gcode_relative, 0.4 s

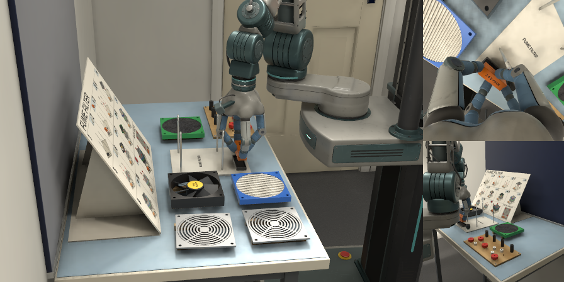R 369 146 62, 0 -1 -100, 3 -100 1, 58, tips 0 -40 156, 17 0 157, 0 37 157, -17 0 157. Base. Camera 564 1417 696, -8 -90 -44, -100 9 1

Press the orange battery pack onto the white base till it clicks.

G91 G1 X-0.1 Y0.2 Z-9.4 A0.0 B0.0 C0.0 S43.2
M100 (index) 0.4 1.0 1.6
